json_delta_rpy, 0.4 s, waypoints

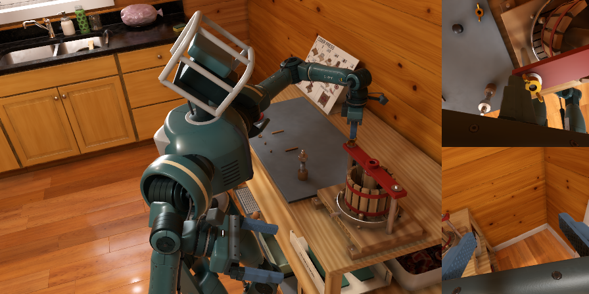R 352 -330 439, 87 39 -31, 41 -91 0, 110. L 374 394 269, 0 0 -100, 14 -99 0, 0. Base. Camera 550 -823 1047, -42 72 -55, 89 44 -10

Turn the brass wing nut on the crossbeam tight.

{"right": {"position": {"x": 0.4, "y": 0.0, "z": -0.3}}, "left": {"position": {"x": 23.2, "y": -33.0, "z": -0.1}, "rotation": {"roll": 0.2, "pitch": -0.1, "yaw": 26.9}}}
